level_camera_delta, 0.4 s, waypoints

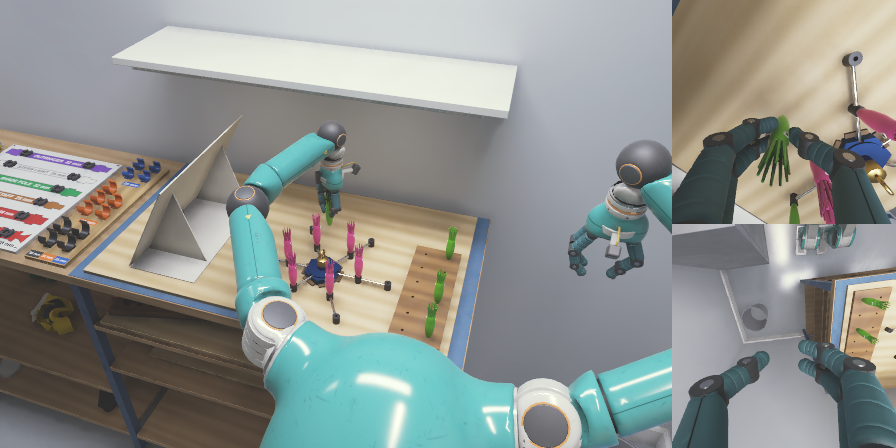R 460 647 725, 5 99 15, -92 -1 38, 31, tips 0 -25 145, 12 24 147, -12 23 147. L -17 878 1218, -2 100 4, 37 5 -93, 9, tips 0 12 144, 12 -14 146, -12 -15 146. Base. Camera 975, 0 60 80, 100 0 0

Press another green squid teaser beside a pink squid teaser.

R500500500500500500499t500501500i500500500m500500500 L456493504500509501491t500465476i500529485m500531484 B500500500
